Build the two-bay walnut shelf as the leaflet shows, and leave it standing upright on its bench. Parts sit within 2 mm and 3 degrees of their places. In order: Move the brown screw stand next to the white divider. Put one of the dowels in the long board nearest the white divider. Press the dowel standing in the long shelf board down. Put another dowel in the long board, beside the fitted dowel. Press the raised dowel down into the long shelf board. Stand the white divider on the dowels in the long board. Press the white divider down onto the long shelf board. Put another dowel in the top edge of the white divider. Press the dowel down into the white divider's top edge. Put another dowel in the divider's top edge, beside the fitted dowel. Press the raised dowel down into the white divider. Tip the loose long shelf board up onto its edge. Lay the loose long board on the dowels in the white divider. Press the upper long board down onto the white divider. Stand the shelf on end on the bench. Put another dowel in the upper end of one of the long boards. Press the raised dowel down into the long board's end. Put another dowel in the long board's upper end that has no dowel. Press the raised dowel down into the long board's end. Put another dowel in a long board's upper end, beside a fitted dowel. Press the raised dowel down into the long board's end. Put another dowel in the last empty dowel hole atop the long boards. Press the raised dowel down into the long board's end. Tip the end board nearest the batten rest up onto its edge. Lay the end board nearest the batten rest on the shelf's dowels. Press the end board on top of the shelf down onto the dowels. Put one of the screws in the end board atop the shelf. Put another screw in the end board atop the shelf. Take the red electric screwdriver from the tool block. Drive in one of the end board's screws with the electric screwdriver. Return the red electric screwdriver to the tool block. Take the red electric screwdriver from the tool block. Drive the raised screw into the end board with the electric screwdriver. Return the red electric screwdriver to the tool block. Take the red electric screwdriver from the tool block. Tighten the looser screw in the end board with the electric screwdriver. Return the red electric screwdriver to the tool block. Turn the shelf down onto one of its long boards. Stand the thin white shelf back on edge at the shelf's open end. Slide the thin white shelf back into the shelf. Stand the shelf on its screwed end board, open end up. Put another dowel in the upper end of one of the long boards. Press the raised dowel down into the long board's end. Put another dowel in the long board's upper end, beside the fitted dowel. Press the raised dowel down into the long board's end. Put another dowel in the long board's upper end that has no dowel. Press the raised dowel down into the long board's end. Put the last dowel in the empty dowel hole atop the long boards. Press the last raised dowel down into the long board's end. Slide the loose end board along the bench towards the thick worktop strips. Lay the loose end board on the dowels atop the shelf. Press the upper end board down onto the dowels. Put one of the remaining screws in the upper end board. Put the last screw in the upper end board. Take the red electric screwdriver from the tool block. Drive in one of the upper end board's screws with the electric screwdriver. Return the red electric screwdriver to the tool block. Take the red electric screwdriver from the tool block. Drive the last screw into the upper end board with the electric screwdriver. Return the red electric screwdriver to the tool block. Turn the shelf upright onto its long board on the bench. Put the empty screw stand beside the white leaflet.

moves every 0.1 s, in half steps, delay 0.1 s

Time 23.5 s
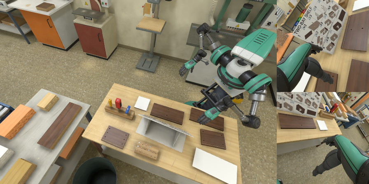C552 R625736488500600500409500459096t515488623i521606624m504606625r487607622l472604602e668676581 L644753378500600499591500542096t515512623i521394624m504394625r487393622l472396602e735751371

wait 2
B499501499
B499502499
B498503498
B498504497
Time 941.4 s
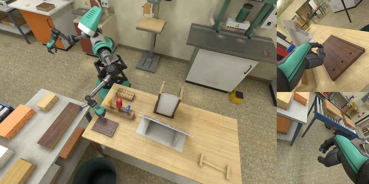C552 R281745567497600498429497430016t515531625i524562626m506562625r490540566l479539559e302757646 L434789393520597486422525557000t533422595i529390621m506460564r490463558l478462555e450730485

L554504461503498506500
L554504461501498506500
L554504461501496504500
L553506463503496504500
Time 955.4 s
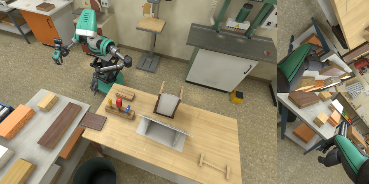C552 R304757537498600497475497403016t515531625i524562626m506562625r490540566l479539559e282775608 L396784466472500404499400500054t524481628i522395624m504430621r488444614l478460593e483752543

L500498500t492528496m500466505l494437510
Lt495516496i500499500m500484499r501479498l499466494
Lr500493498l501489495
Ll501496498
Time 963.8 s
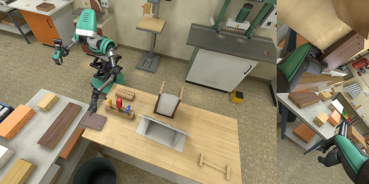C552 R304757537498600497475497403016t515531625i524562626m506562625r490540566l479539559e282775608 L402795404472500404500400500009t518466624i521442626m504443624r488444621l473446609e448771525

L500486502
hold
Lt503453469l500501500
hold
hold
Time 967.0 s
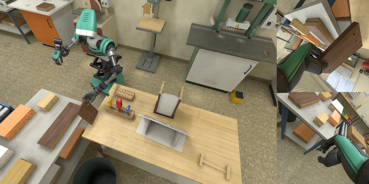C552 R304757537498600497475497403016t515531625i524562626m506562625r490540566l479539559e282775608 L401757408473500404581447477009t518465623i521441626m504443625r488445621l473447608e452767525

hold
hold
L505486505503500510500
L509474507506500519500
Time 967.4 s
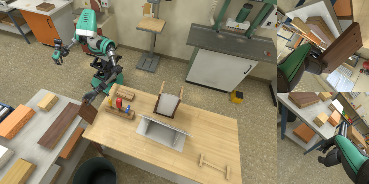C552 R303757537498600497475497403016t515531625i524562626m506562625r490540566l479539559e282775608 L401756408473500404583449476009t518465623i521441626m504443625r488445621l474447608e452767525

L513462508506500527500
L513456508508500533500
L515452508509500538500t497454471i498533482m501512493
L515452508509500538500
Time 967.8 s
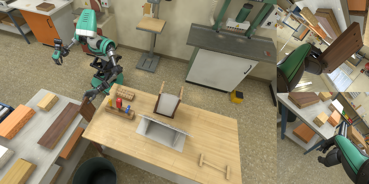C552 R304757537498600497475497403016t515531625i524562626m506562625r490540566l479539559e282775608 L404748410473500404592471474009t518465623i521441626m504443625r488445621l474447608e453767526

L517454508509500536500
L517454508509502536500
L519452509509500538500
L521452509509500538500
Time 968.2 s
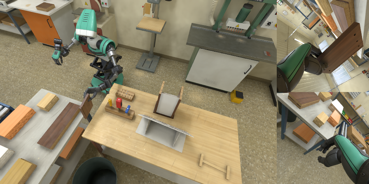C552 R304757537498600497475497403016t515531625i524562626m506562625r490540566l479539559e282775608 L408739411472500404596499472009t517465623i520441626m505443625r488445621l474447609e454768526

L525454509509500536500
L527454510509500536500
L529454510509500538500
L529454510509500538500
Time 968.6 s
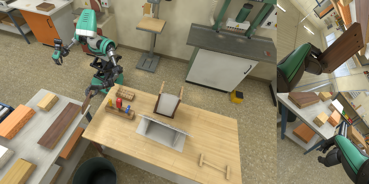C552 R304757537498600497475497403016t515531625i524562626m506562625r490540566l479539559e282775608 L413729413472500404593527473009t517466623i520441626m505442625r488445621l473446609e455768527

L529454510509500536500
L529454510509500536500
L529454508509500538500
L529456508509500538500
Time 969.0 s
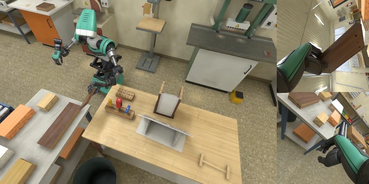C552 R304757537498600497475497403016t515531625i524562626m506562625r490540566l479539559e282775608 L420720414472500404582552476009t516466624i520442626m505443625r488444621l473446609e456769527

L529458508509500538500
L531458508509500538500i498531483m499512494l501503499
L531460508509500536500
L531460508509500536500
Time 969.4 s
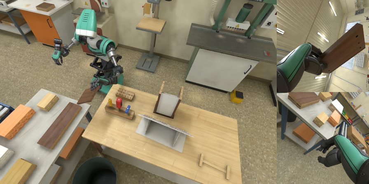C552 R304757537498600497475497403016t515531625i524562626m506562625r490540566l479539559e282775608 L426712416472500404565574481009t516466624i521442626m503443625r488444621l473445609e456770528

L533460508509500538500
L531460508509500538500
L529462508509500538500i497530484m502511495l502505498
L529466506511500538500
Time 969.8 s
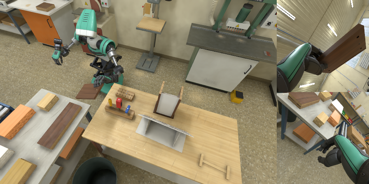C552 R304757537498600497475497403016t515531625i524562626m506562625r490540566l479539559e282775608 L433704417472500404543590488009t515467624i521442626m503443625r488444621l473445609e458770529

L527472506511500538500
L526474505509498538500
L523474507509498538500
L522476505509500536500
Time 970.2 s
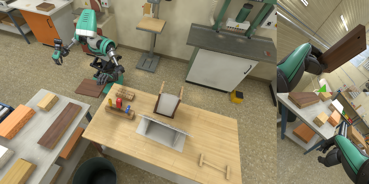C552 R304757537498600497475497403016t515531625i524562626m506562625r490540566l479539559e282775608 L438699418472500404517598496009t515467624i522443625m505443625r488444621l473445609e461770530

L520480505508500529500
L516484504505500523500
L508490503502500512500
hold
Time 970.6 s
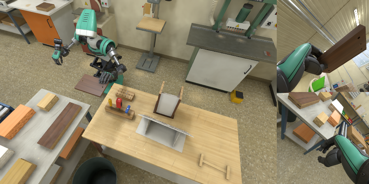C552 R304757537498600497475497403016t515531625i524562626m506562625r490540566l479539559e282775608 L442696418472500404501600500009t515467624i522443625m505443625r488444621l473445609e465768532

hold
L500498502500500502500
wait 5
L499496504
hold
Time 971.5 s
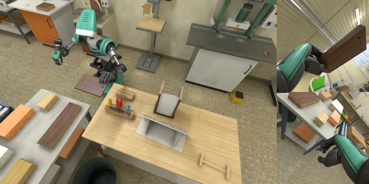C552 R304757537498600497475497403016t515531625i524562626m506562625r490540566l479539559e282775608 L442696418472500404500600500009t515467624i522443625m505443625r488444621l473445609e466768532

hold
L500498502
hold
R500498502 L500500502
R500492502 Le492502499
R500484502e503486504 Le488500500
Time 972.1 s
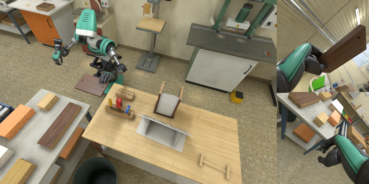C552 R303757537498600497475497403016t515531625i524562626m506562625r490540566l479539559e282774608 L441696418472500404500600500009t515467624i522443625m505443625r488444621l473445609e465768532

R502478502498500502500e505480507 L502496502e482498502
R501476504e507476509 Le477498503
R502472502e507470511 L500500500e471496504
R500466502e509462511 Le467494506
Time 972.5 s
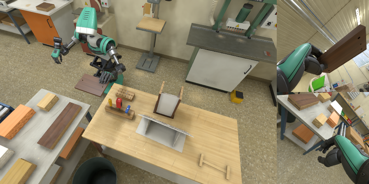C552 R304751538498600496475496403016t515531625i524562626m506562625r490540566l479539559e283769610 L441696418472500404500600500009t515467624i522443625m505443625r488444621l473445609e461767533

R500462502e508458513 Lt501453471i497528484m500510495l503506498e465490507
R500460502e510456515 L502500502e464484509
R500460502e510452515 Le462480511
R500458502e510452515 Le464476511
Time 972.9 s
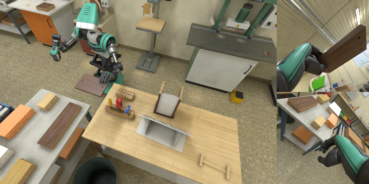C552 R304743538498600496475496403016t515531625i524562626m506562625r490540566l479539559e285759613 L442696418472500404500600500009t515467624i522443625m504443625r488444621l473445609e454764535

R500458502e510452513 Le466474512
R500458500e511452511 L500498500e470470512
R500458500e509452511 Le472468512
R500458500e509454511 Le474468513
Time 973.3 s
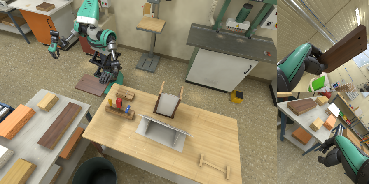C552 R304734538498600496475496403016t515531625i524562626m506562625r490540566l479539559e288749615 L441696418472500404500600500009t515467624i522443625m504443625r488444621l473445609e448758538

R500462502e509456511 L500496502e476466513
R500464502e509460511 Le480466512
R498468500500500500500e509464509 L500496502e483468510
R498474500e507470507 Le487474508
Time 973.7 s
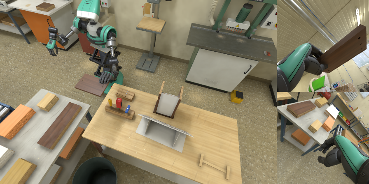C552 R304726538498600497475496403016t515531625i524562626m506562625r490540566l479539559e289740617 L441696418472500404500600500009t515467624i522443625m504443625r488444621l473445609e444751540

R500478500e505476505 L502496500e491478507
R500482502e506482503 Le493482505
R500486502e506488501 L502494502500498502500
Li498527485m501509496l501506497
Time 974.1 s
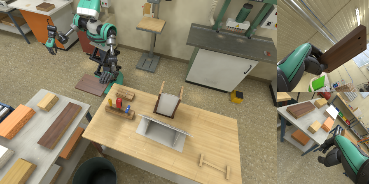C552 R303722537498600497475496403016t515531625i524562626m506562625r490540566l479539559e291736618 L442696418472500404500600500009t515467624i522443625m504443625r488444621l473445609e442747541

hold
hold
hold
hold
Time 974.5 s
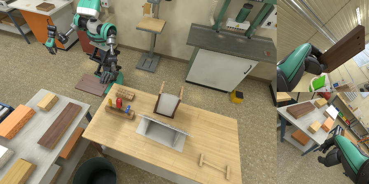C552 R303722537498600497475496403016t515531625i524562626m506562625r490540566l479539559e291736618 L442696418472500404500600500009t515467624i520443625m505443625r488445621l472447608e442747541

hold
L478494513500506500500
R500498500 L456494524498510500500
L443494533498514500500
L437494536498516502500
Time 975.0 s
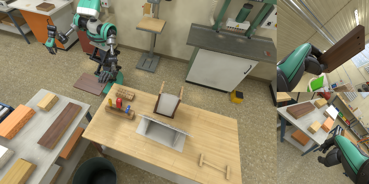C552 R304722537498600497475496403016t515531625i524562626m506562625r490540566l479539559e291736618 L436696422468500405501600500009t515467624i520443625m505443625r488445621l472447608e442750544

L434494538496516501500
L434494538496516501500e486518516
R500498502 L435494536498516500500e488516515
L435494536498516500500e490516513
